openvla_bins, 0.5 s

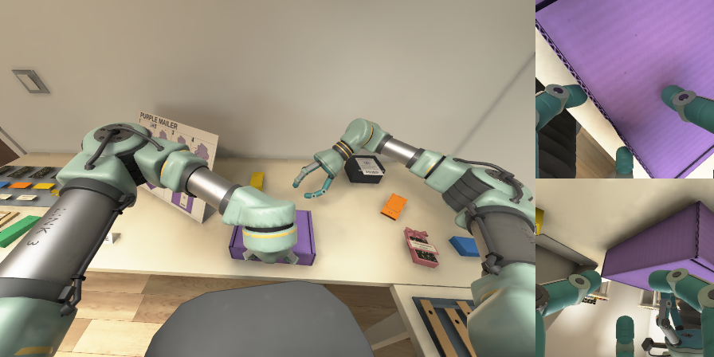R 107 26 576, -72 66 22, 15 45 -88, 49, tips 0 -32 147, 28 17 146, -28 17 146. L 10 179 473, 3 48 88, 8 -87 48, 74, tips 0 45 146, 39 -23 147, -39 -23 146. Base. Head -7 40. Camera 514, 0 -76 -65

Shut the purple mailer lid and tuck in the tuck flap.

144 114 121 128 128 128 88 128 128 128 128 128 128 128 128 128 125 120 113 128 128 128 132 128 128 128 127 128 127 128 128 128 128 128 128 128 128
